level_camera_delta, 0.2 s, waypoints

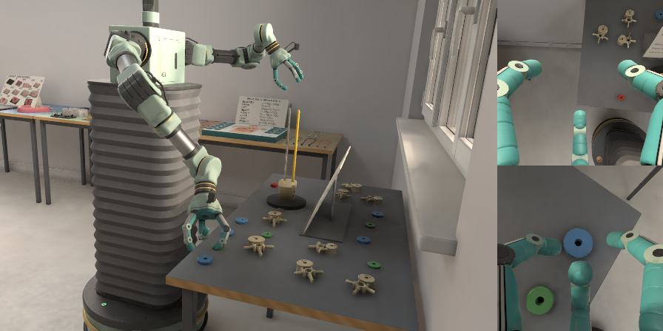R -92 495 1011, 7 76 -64, -97 21 14, 48, tips 0 -32 138, 37 22 146, 18 -10 95. L 198 86 1818, 59 80 -4, 20 -20 -96, 89, tips 0 56 146, 49 -29 147, -39 -23 147. Base. Camera 523, 1 25 97, 100 -5 0

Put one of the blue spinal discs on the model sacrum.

R502523497500500500499t500501499i500500500m500500500 L500500500500500500499t500500500i500500500m499500500 B500500500
